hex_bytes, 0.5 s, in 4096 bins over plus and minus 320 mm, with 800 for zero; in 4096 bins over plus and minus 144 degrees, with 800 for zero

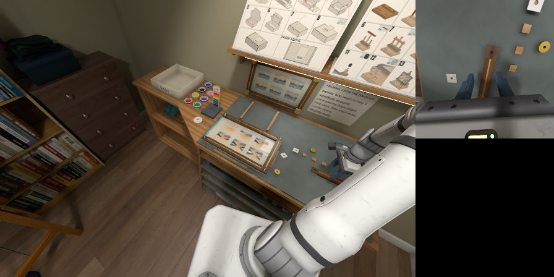R 564 629 311, -1 100 0, 34 0 94, 44. Base. Camera 1526, 0 78 62, 100 0 0

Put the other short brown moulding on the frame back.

6917E58797FD7FC8B4998800800800
